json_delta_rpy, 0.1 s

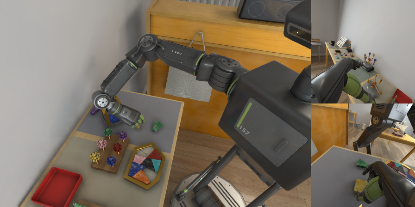R 290 -439 42, -33 -22 -92, -57 82 1, 37, tips 15 11 124, 16 82 125, 6 44 74, -10 40 66, -21 39 60. L 462 135 345, 49 -68 -55, -87 -44 -24, 96, tips 15 12 123, 21 -106 124, 4 -106 125, -13 -107 122, -28 -104 102. Base. Camera 529 94 755, -38 -58 -72, -85 52 3

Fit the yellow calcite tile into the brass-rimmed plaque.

{"right": {"position": {"x": 0.5, "y": 0.4, "z": -7.8}}}
